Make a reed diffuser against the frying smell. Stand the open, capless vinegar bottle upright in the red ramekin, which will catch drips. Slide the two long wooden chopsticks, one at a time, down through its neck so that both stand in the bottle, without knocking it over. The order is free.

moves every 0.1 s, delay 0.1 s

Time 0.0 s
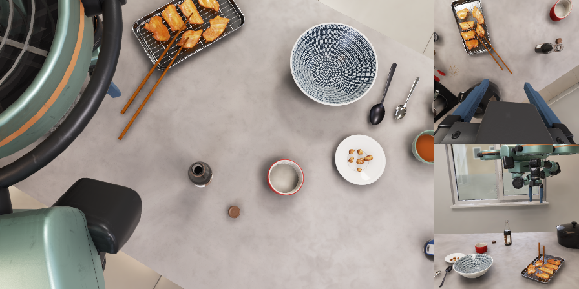C581 R450670311500600500527500404080e385619275

hold
R501503498500500499500
R503508495500501497500
R506517490500502493500
R509525484500503490500
R511533480501504486500e479534484
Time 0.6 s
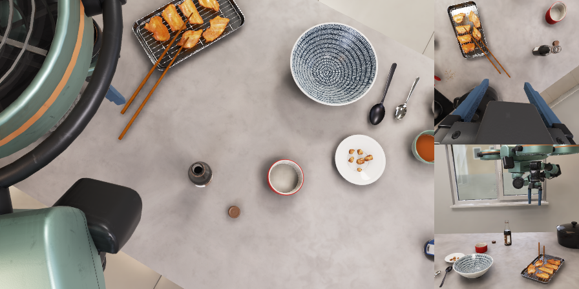C581 R452676308508600500524498403080e382623274

R514540478501505483500e476545478
R515544480501505481500e478552474
R516546483501505481500e481557469
R515547485502505481500e487556464
R513546485502505482500e492555459
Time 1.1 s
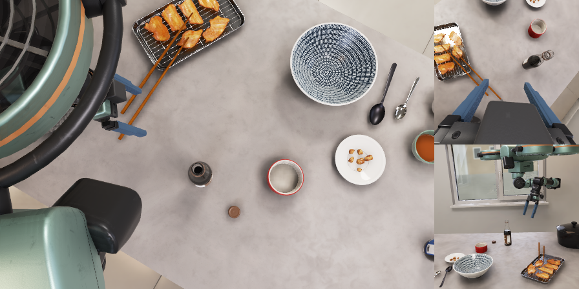C581 R460699297540592500514494401080e371648262

R512545482503505484500e497551455
R511543478503504484500e501544450
R513538472503504485500e496514457
R514532466503504485500e488476475
R513526464502503487500e487463491
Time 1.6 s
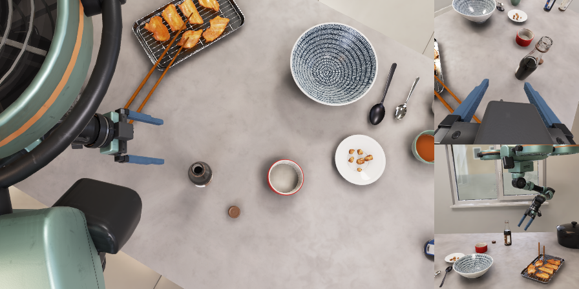C581 R468722285567575500504497400080e369671238

R510520467502502489500e492474495
R508514473502502491500e497487497
R506510481501501494500e499494500
R504506489500500497500e500498501
hold
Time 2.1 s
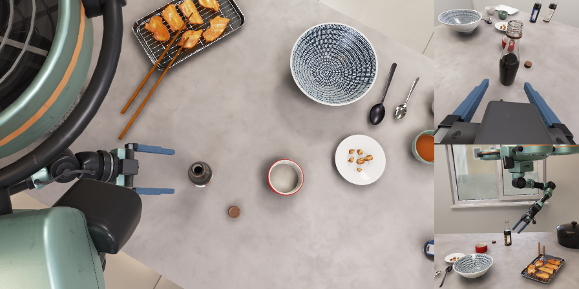C581 R473731271578562501501500400080e365659234

hold
hold
R506502500e501497514
R513504500e503495529
R521505500e506504531
R528506500e510522522
